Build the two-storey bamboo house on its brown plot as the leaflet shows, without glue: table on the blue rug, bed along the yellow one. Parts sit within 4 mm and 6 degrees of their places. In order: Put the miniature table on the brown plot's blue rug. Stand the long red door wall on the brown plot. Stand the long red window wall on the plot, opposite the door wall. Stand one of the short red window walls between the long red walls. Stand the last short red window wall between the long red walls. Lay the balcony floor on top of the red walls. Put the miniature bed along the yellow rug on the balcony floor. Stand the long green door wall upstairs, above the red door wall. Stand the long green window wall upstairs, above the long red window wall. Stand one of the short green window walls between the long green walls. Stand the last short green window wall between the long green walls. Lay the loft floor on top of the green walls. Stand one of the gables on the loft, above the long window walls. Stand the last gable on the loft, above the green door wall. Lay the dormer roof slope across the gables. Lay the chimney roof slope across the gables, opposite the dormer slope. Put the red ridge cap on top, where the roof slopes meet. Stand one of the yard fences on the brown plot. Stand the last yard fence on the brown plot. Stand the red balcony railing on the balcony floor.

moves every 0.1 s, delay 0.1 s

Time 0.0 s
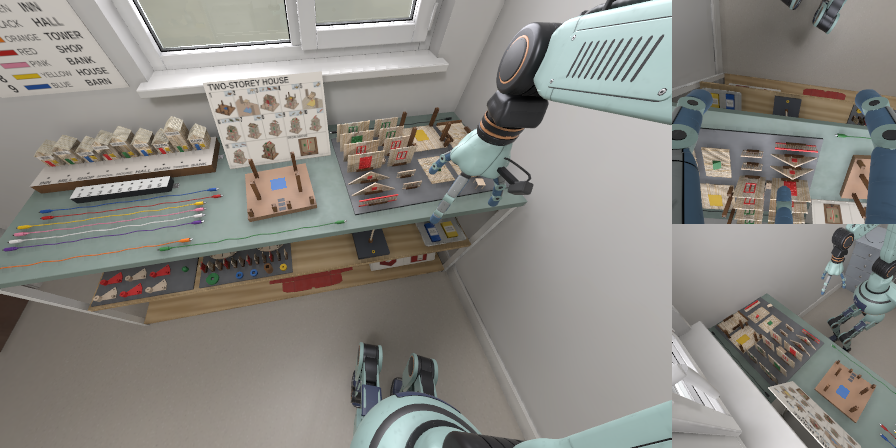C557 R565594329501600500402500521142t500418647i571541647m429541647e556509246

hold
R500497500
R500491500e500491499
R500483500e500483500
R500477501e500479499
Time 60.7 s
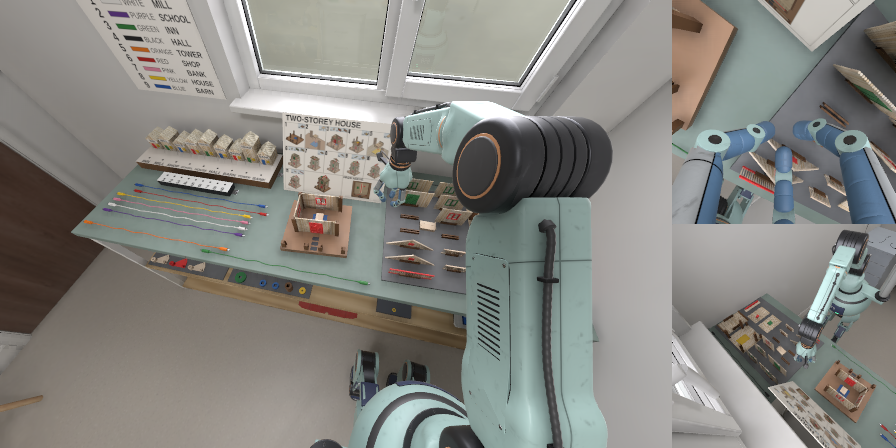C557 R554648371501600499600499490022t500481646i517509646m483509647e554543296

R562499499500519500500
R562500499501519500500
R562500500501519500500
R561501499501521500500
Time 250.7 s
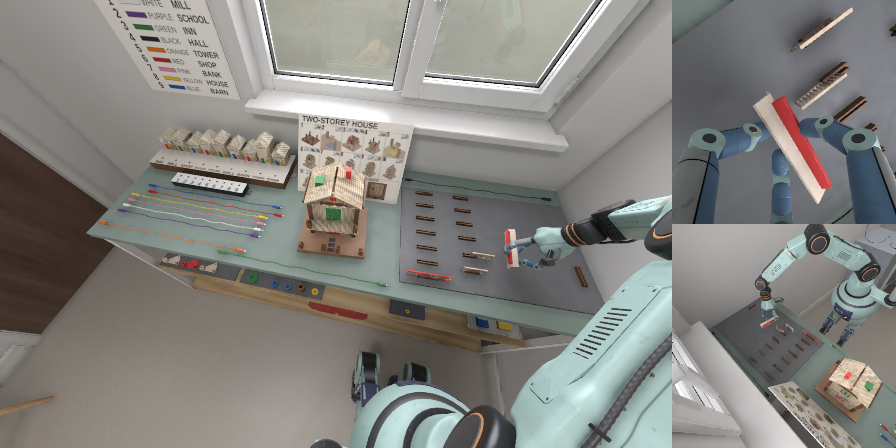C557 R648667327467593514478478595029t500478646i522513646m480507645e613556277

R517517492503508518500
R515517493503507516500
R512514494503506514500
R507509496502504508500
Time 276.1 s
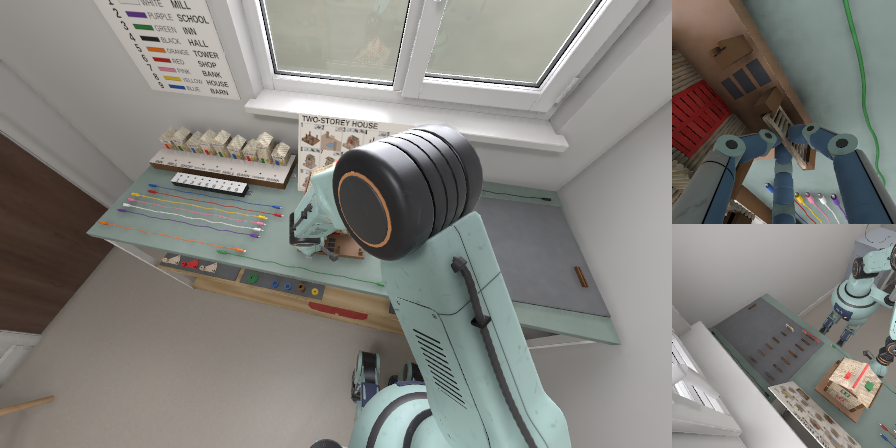C557 R481672341497594535407511464003t500492647i510507646m493503646e516541285

hold
hold
R500503500501500501500
R500504500501500502500
R500503500
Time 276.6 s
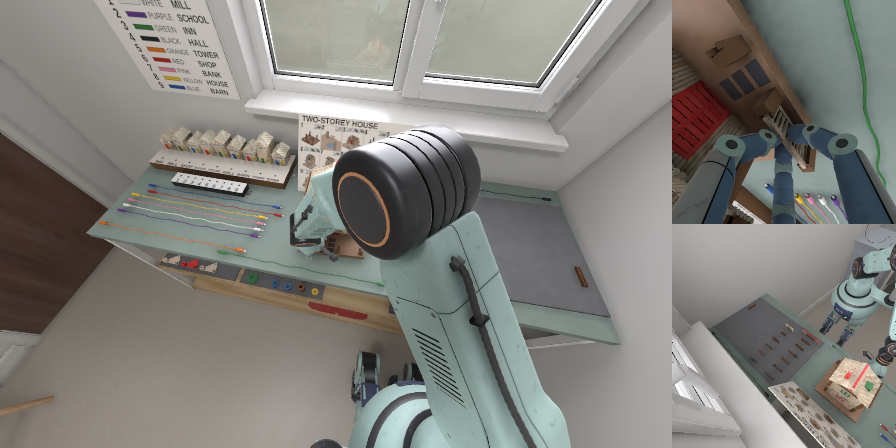C557 R481672341496593536407510464003t500492647i511507646m493503646e516541285

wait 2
Rt500503498m503499498
Rt500498499i499498499m499501499
Rt500494500i502500500m495504500
Rt500493500i503501500m494505500
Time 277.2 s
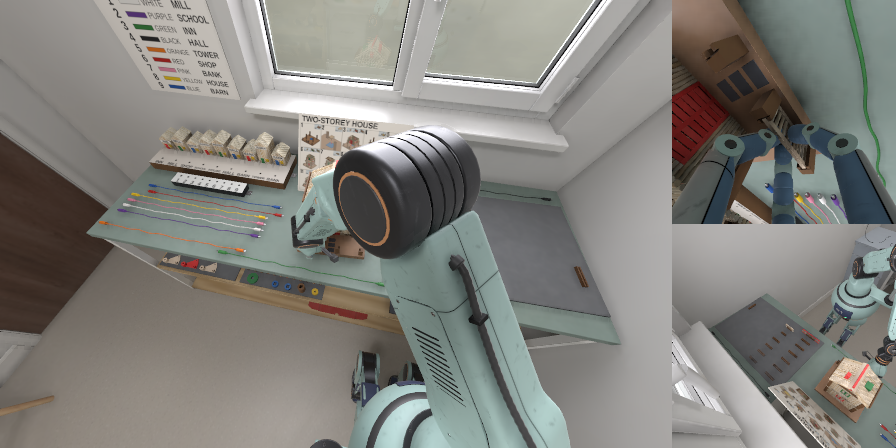C557 R481673341495593536407509464005t500490646i511507646m492503646e516541285

Rt500494500i503501500m494505501
Rt500497500
R500496500m499501500
R500489499
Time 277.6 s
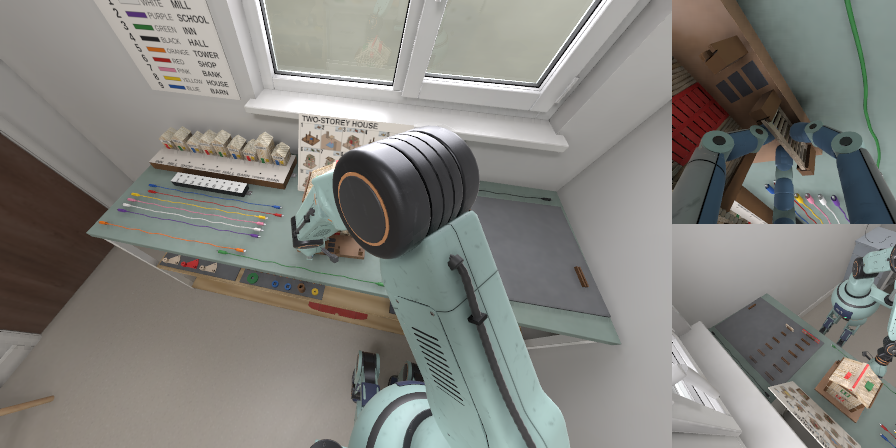C557 R481673341495593536407509464017t500484646i514508646m486508646e516541285

R499482494
R498478488
R501479484
R508486483
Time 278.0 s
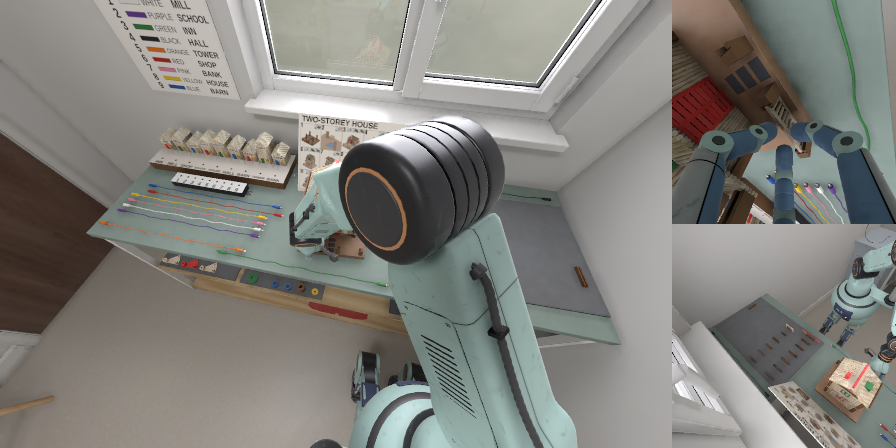C557 R480665338495593536407509464017t500484646i514508646m486508646e519534280

R522492486t500499500m499500500
R539496489497500498500
R552498491495501497500
R559499493494501496500
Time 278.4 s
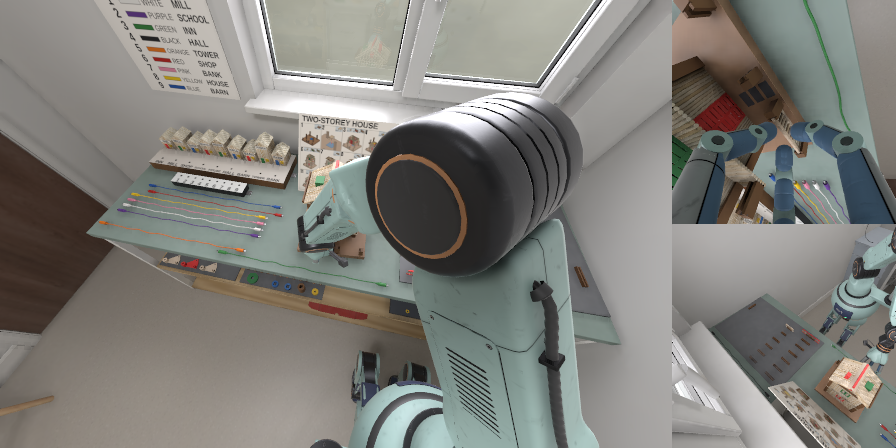C557 R493661332497594534407510463017t500483646i514508646m486508646e527528277

R561500494494501496500
R561501494494501496500
R560501495494502496500
R560500496495502496500
